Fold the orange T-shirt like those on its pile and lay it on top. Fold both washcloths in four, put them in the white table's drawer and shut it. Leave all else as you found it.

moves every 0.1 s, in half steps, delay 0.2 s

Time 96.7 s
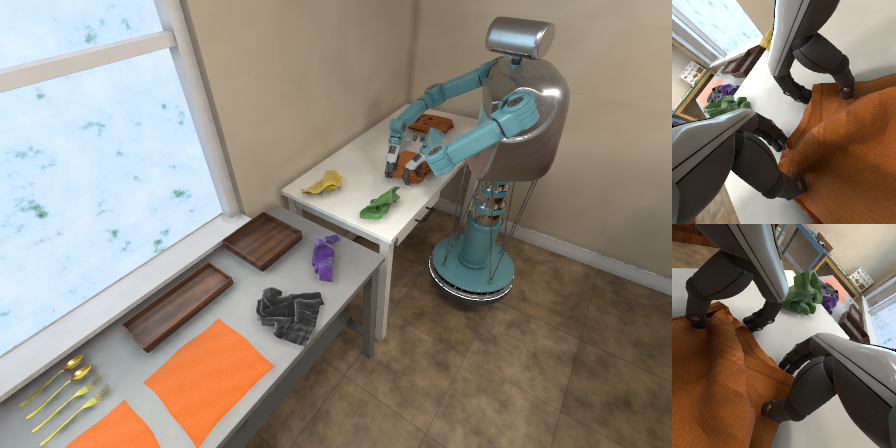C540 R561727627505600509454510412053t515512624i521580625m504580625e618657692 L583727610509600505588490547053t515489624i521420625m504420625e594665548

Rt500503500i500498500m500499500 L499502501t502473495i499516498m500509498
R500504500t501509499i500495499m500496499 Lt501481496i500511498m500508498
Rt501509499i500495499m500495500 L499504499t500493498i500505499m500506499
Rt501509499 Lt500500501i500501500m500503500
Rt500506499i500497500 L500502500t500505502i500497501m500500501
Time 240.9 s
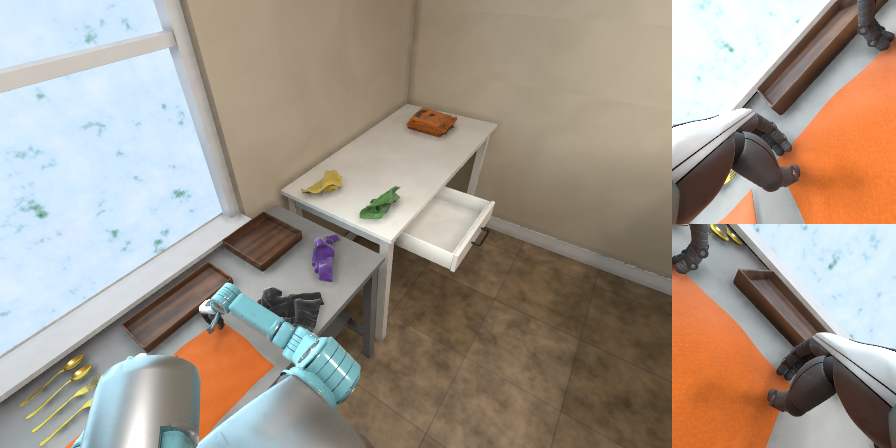C540 R390743423500600500415500553019t516533622i521565623m504569624e473703376 L355743378500600500572500431017t516466622i521436623m504431624e379677289

R503502497i501512504m500506504 L501504496
Rt499486504i501511503m500505503 L501506496t499514504i500490503
R503508500t499495501i501507501 L501508496t499507502i500494502m499497502
R504508498t499498501i500503501m500500501 Lt500503501i500499501m499500501
R506508497i500501501m500499501 L503510494t500498500
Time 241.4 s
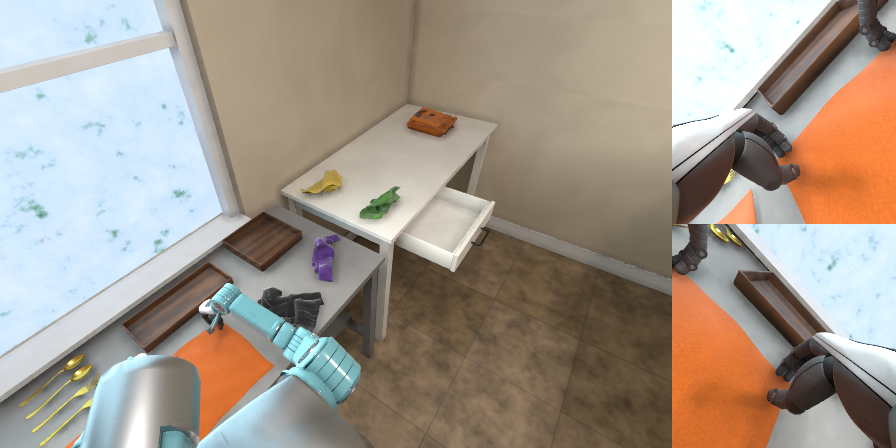C540 R390743423500600501415499553025t516528624i521567625m504568626e473704376 L355743377500600501572501431022t515470623i521434625m505433625e378678289

R506510497t500501500i500498500m500497500 L503510494t501490498i500505499m500503499
R507510496t500507499i500494499m500496499 L504510493t502482495i500511497m501506498
R507510496t501518495i499487496m500493497 L506510494t503474490i500519494m501509496
R506510497t503528490i499480493m500490496 L506510494t503472487i499521492m500511496
R504508498499500499500t504533484i499478491m501488495 L504506496t502484492i499512495m500507498
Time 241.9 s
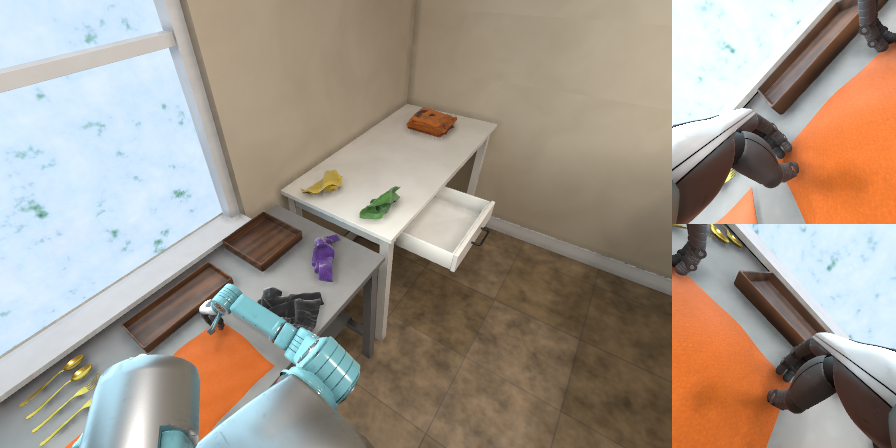C540 R391743422499600501415499553023t515529624i521568626m504567626e474704376 L355743377499600501572501431012t516463622i521436625m504435625e377678288

R506504497m501491497 L504504496t502489495i499511496
Rt503515493i499487495 L506506494t502492497i500511497
R503502497m500497500 Lt499516507i501497503m500497504
R503502497t500486507i500503503m499503504 L503506494t499514506i501498502m500498503
R504504498 L504508496t500509504i500497501m500496502
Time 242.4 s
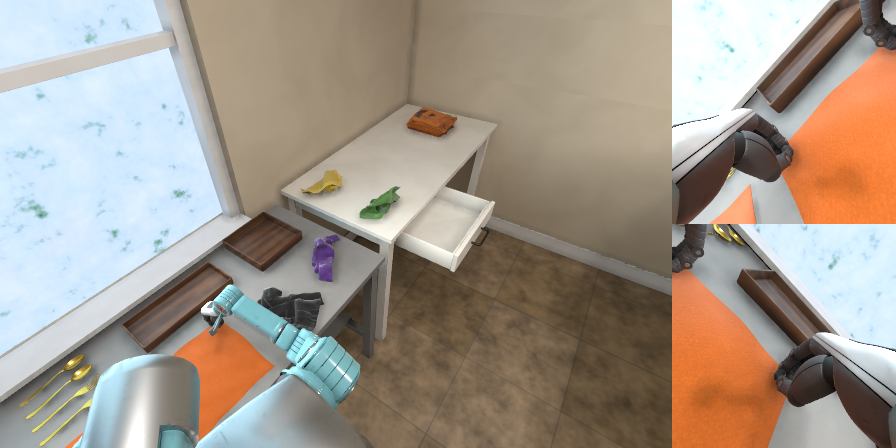C540 R392744422500600500415500553000t515550618i521556622m505555621e475705376 L357743376500600501573501431000t516450618i520443623m504444622e377679287

R504506498t500490504m500504502 L504508496t501497499i500502499m500500499
Rt500494502i500501502m500501501 Lt500502501i500499501m500499501
Rt500494501i500501501 Lt501497499i500503499m500502500
Lt501491497i500507498m500504499
Rt500501500i500499500 L503510497t502480492i499513495m500507497
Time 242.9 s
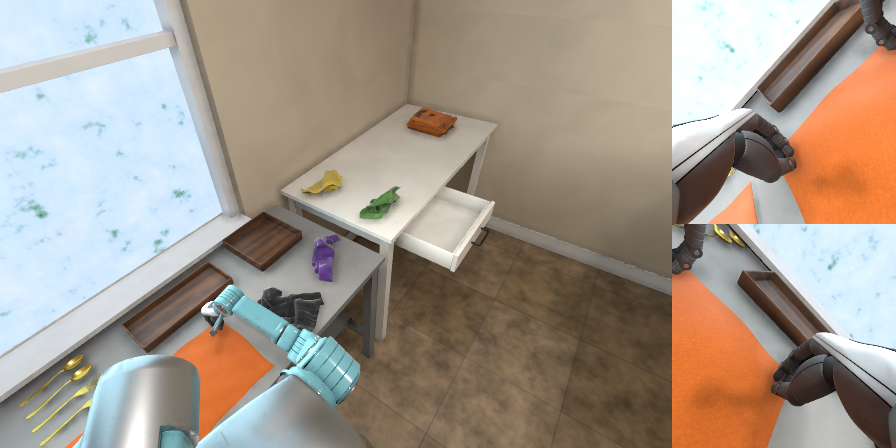C540 R392743421500600500415499553003t515539624i521557625m504558625e476705375 L357743375500600501573501431003t515459623i521442625m504441624e376679286

R504508498t501507499i500496499m500498499 Lt503476488i499516493m500508496
Rt501513496i500492497m500496498 Lt503480489m500506497
Rt502515495i499490496m500495498 Lt503484491i499514494m500504498
Rt501508497i499494498m500497499 Lt503487494i499513495m500503499
Rt502516493i499488495m500496498 Lt501507505i500500502m500500503
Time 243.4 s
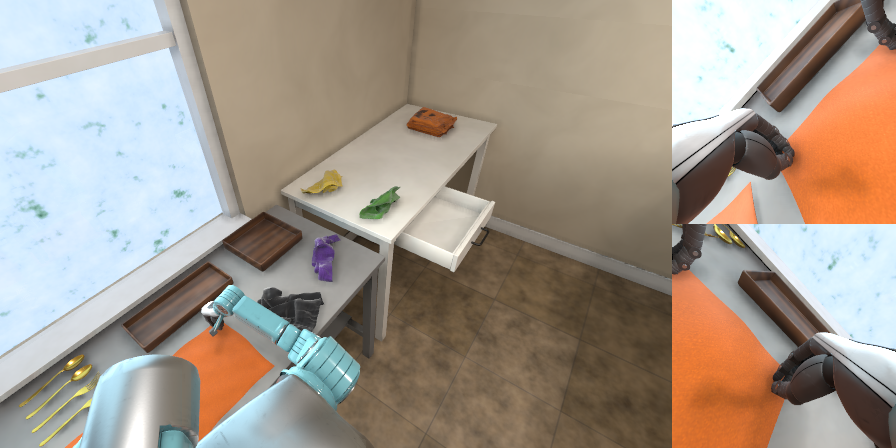C540 R393743421500600500415500553000t516543623i521554625m504556624e476705375 L357743375500600501573501431000t515451620i521445624m504447622e376679286

Rt505528485i499479490m501492496 Lt501506504
Rt505531481i499477487m501491495 L503508497i500502501m500502502
Ri498476487 Li500504500m500503500
Rt501495504i500497501m499500503 Lt501493498i500506498m500502499
Rt501494503i500498501 Lt503477490i499515493m501507496
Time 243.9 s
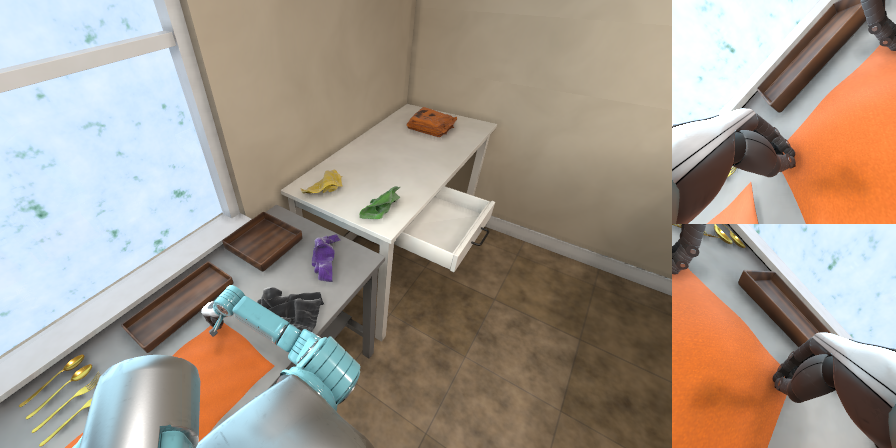C540 R393743421500600500415500553000t514548621i521553625m505552623e476705375 L357743375500600501573501431000t515456624i521445625m504447625e376679286

R501508499t501495502i500499501m499499502 Lt505464480i498524487m501511493
Rt501502499i500497499 Lt506464478i498525486m501512493
Rt503517493i499488495m501495497
Rt505531484i498479489m501491494 Lt507469480
Rt506537478i497474485m501489493
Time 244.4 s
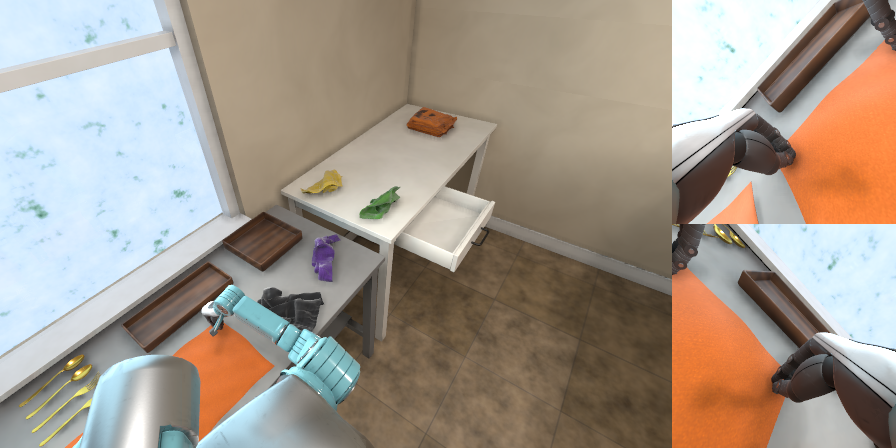C540 R393743421500600500415500553000t514542624i521551626m504551625e477705375 L357743375500600501573501431000t514450622i521447625m504450624e376679286

Rt507535479m501489493 Lt507470481
hold
Rm503489494 Lt506474484i497522489m502509495
Rt508530481 Lt504481489i498516492m502506497
R500502500500500500500 L500500500500500500500t503488493i499511495m501503498
Rt507530481i498479488m502489494 Lt501495497i500506498m500501500
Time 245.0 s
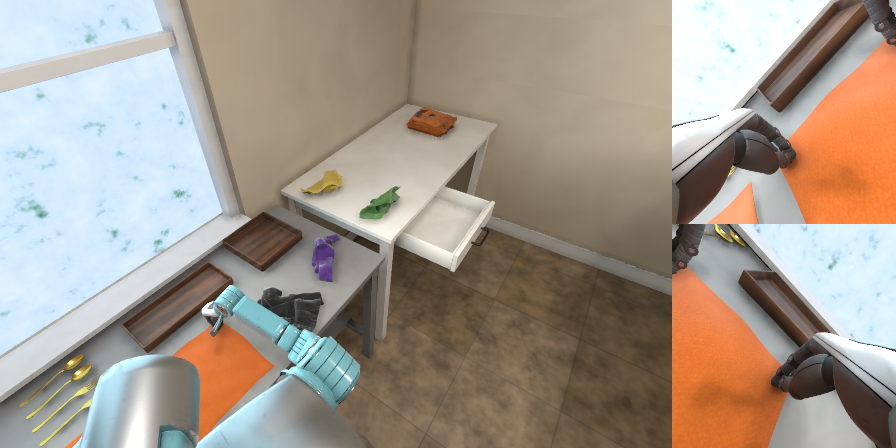C540 R393743421500600500415500553000t512551621i521547624m502550624e477705375 L357743375500600501573501431000t513449621i522448625m503451624e376679286

Rt507529480 L499502501t500503499i500501500m499498501
Rt506528481i499480489m502490495 Lt499505501i499499501m500498502
Ri500481489 Lt499504500i500499501m500498501
R499502501t506526482i500481490
Rt504520487i502486493m502493497
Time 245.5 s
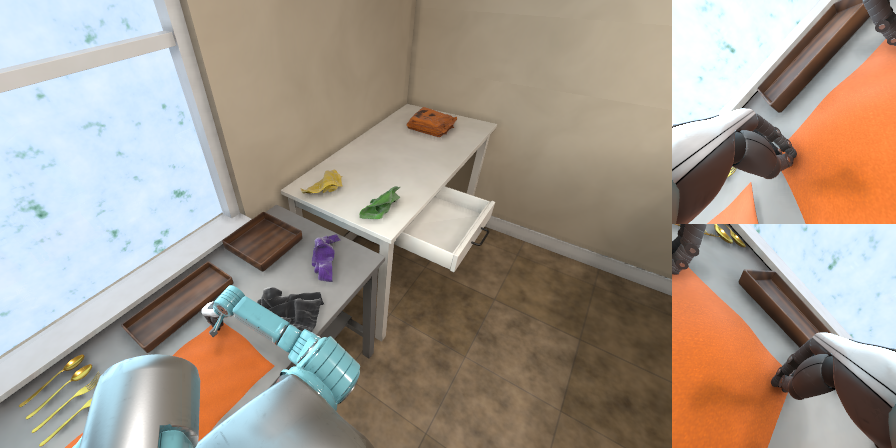C540 R393743421500600500415500553000t512552620i520546624m502550624e477705375 L357743375499600501573501431000t514453621i523447626m503450625e376679286

Rt503513491i503491497m502496499 Li500499500
Rt502506495i506496499m501498500
Rt500499498i505502501m501501501
Rt498493501i501508503m500502502 Lt500499500
Li499500500m500501500
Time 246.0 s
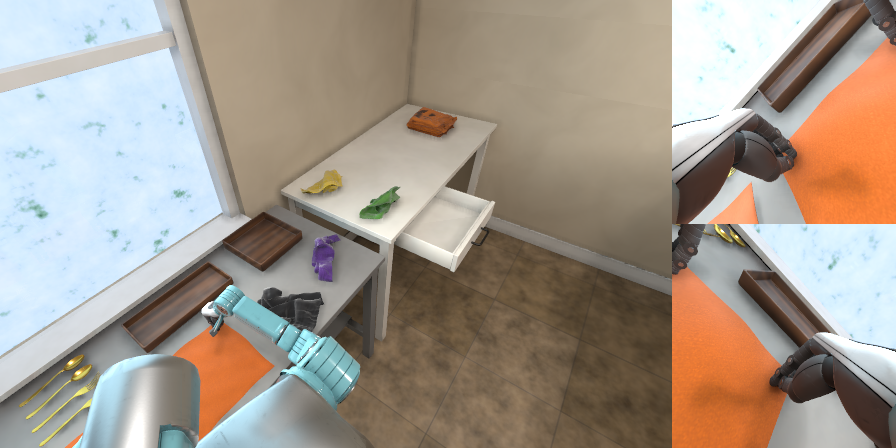C540 R393743421500600500415500553000t513551619i525544624m502551624e477705375 L357743375499600501573501431000t513456622i523447626m503448625e376679286

Rt498495501i501506502 L500504500
R500504500
L501506499
hold
R500506500t498498501i501502501m500502501 Lt500499501i500501500
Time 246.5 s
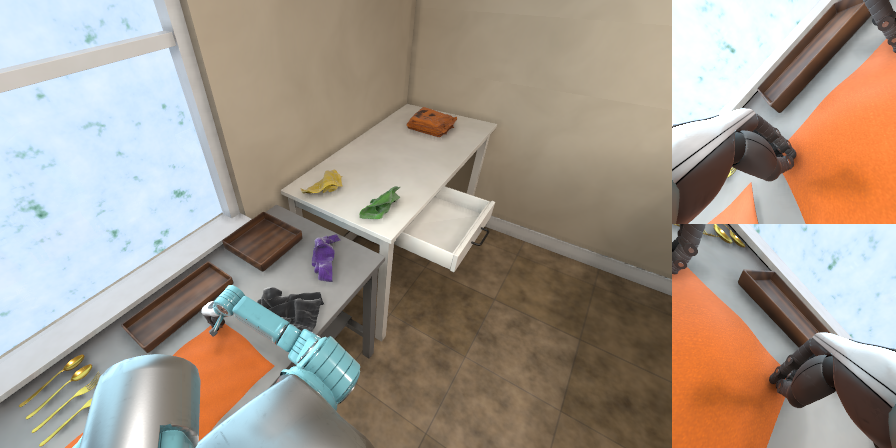C540 R393743421500600500415500553000t513546619i524549625m502551625e477705375 L357743375499600501573501431000t513455622i522447626m503448625e376679286

hold
L501508499
Ri500501501
R499508499i499500500 Lt500499499
Ri498500500 Lm501501499
L503510497
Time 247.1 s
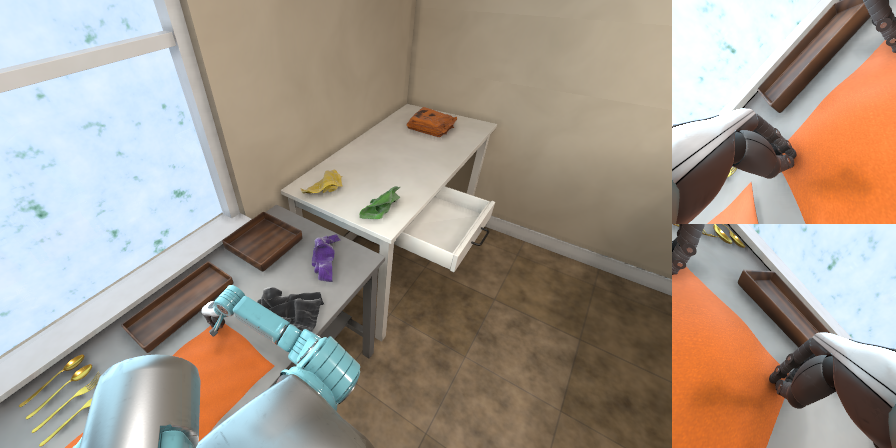C540 R393743421500600500415499553000t512545620i525550626m503551625e477705375 L357743375499600501573501431000t513455623i522447626m503448625e376679286

R500508500t498499500
Li500502499
Lt500499500
hold
Ri500499500
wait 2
Ri499499500 Li499503499
hold
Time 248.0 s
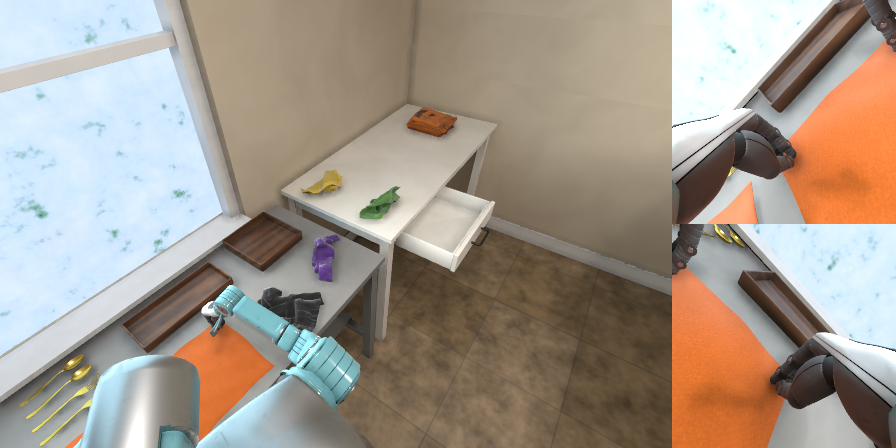C540 R393743421499600501415499553000t512545620i523549625m503551625e477705375 L357743375499600502573502431000t513455622i522446626m504448625e376679286

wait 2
R500502500 L500506497m500501500
R500498500t499496501i501503501m499504501 L500500497t500502501i500501500m500499500
R500490500t499492501i501509502m499506501 L500492497t500507501i500498500m500497500
R500480500t499490501i500508501m499507501 L501482499t500508501m500497500
R500480500t500491502i500511502m500506501 L500480500t500509501i500495500m500495500
R500486500t502495502i499507500 L500486500t500504500i500497500m500497500e492486500
R501492499t502495502i500511501m501505500 L501492499t500506500i500494500m500494500
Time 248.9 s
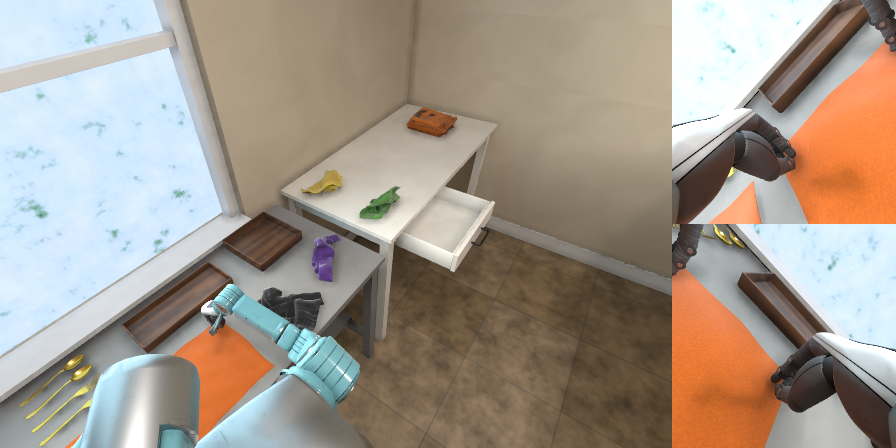C540 R393741421500600500415500553002t510538621i522552626m502556626e477705376 L358741375500600501573501431000t513460623i522445626m504445625e374679285

R506496497t502498501i500504498m502502499 L506496497t501503500i500497500m500497500
R510500493t502496501i500506499m501505500 L510500493t501506500i500494500m500493500
R512500490t502498501i500502499m501502500 L514500491t501503500i500497500m500497500
R517500488500502500500t501494501i500506500m500506500 L518502487500498500500t501507501i500493500m500493500
R521500484t501498501i500503500m500502500 L521500484t501503501i499497500m500498500
